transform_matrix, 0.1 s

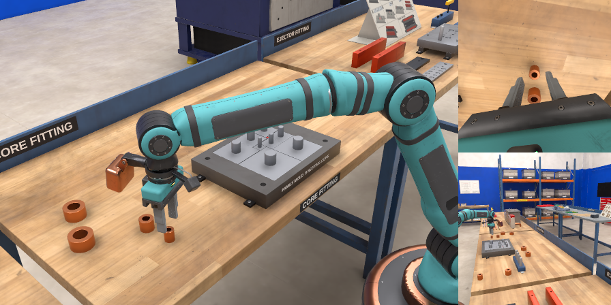R 540 680 920, 0 0 -100, -33 94 0, 44. Camera -150 1231 1619, 57 -64 -51, -75 -66 -2
matrix: -0.944 -0.329 0.003 0.540 -0.329 0.944 -0.002 0.680 -0.002 -0.003 -1.000 0.920; gripper: 0.044

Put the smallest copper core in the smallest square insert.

matrix: -0.944 -0.329 0.003 0.540 -0.329 0.944 -0.002 0.680 -0.002 -0.002 -1.000 0.913
